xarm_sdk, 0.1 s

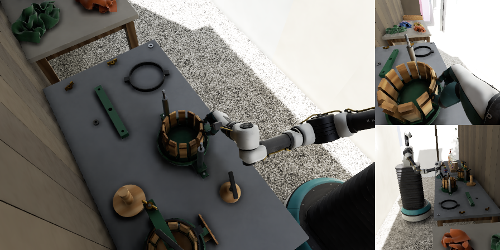R 516 -607 130, 49 -32 -81, -52 -86 3, 12, tips 15 27 124, 16 65 125, 7 44 63, -10 42 56, -22 42 51. Base. Camera 842 -193 1104, -25 -41 -87, -85 53 -1
arm.set_servo_cartesian([516.0, -607.2, 130.2, 178.0, -35.8, -29.9])
arm.set_gripper_position(111)
arm.move_thumb(15.1, 27.4, 123.9)
arm.move_index(15.6, 65.4, 125.2)
arm.move_middle(6.7, 44.4, 62.5)
arm.move_ring(-10.3, 41.9, 56.2)
arm.move_little(-21.9, 42.1, 51.4)
base.move(0.0, 0.0, 0.0)

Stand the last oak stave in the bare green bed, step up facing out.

arm.set_servo_cartesian([516.5, -607.7, 129.1, 178.1, -35.8, -29.9])
arm.set_gripper_position(0)
arm.move_thumb(15.2, 28.4, 123.4)
arm.move_index(15.6, 64.4, 124.7)
arm.move_ring(-10.5, 42.1, 56.1)
arm.move_little(-21.5, 42.1, 51.2)
